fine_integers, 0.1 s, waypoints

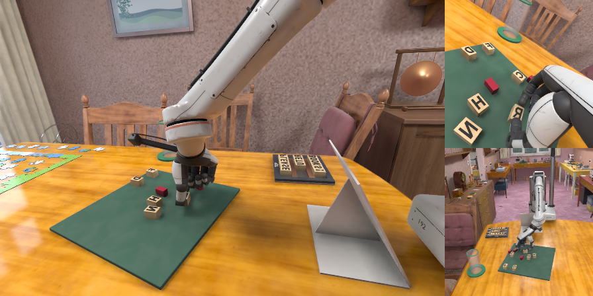R 716 -141 27, 16 3 -99, 14 -99 -1, 16, tips 24 39 155, 25 92 157, 9 62 105, -14 57 93, -30 55 85. Base. Camera 471 361 376, 23 -91 -35, -97 -23 -4
71552,-14061,2690,-31041,-2170,-2605,1605,2429,3932,15495,2482,9177,15693,881,6158,10509,-1384,5731,9350,-3036,5524,8473,0,0,0

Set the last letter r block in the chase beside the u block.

71527,-14108,3587,-31024,-2297,-2618,43,2529,5067,15089,2688,8050,15225,881,6158,10014,-1383,5731,8934,-2938,5575,8056,79,14,5
